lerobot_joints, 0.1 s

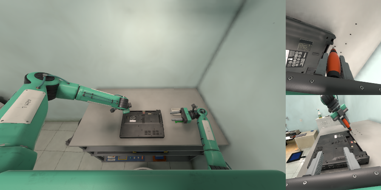R joints 10 18 6 79 -81 99 -90, 526 -228 118, -1 99 -12, 100 1 0, 50. L joints 87 27 -126 99 44 -53 23, 624 132 91, 47 0 -88, 85 24 46, 26. Torso joints 767. Base. Head 0 46. Camera 136 -1 759, 69 0 -72, 0 -100 0
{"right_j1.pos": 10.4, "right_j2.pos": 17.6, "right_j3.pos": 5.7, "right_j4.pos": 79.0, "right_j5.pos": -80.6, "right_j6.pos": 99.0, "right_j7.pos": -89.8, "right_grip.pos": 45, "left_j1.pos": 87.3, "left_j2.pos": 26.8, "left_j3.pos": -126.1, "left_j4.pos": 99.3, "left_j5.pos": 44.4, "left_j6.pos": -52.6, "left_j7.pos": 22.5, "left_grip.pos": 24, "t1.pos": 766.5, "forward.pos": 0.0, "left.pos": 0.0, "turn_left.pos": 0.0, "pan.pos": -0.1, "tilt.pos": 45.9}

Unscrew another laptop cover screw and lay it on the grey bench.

{"right_j1.pos": 10.4, "right_j2.pos": 17.6, "right_j3.pos": 5.7, "right_j4.pos": 79.0, "right_j5.pos": -80.6, "right_j6.pos": 99.0, "right_j7.pos": -89.8, "right_grip.pos": 45, "left_j1.pos": 88.9, "left_j2.pos": 27.6, "left_j3.pos": -125.6, "left_j4.pos": 101.4, "left_j5.pos": 45.4, "left_j6.pos": -53.7, "left_j7.pos": 22.2, "left_grip.pos": 0, "t1.pos": 766.6, "forward.pos": -0.1, "left.pos": -0.2, "turn_left.pos": 0.0, "pan.pos": -0.1, "tilt.pos": 45.9}
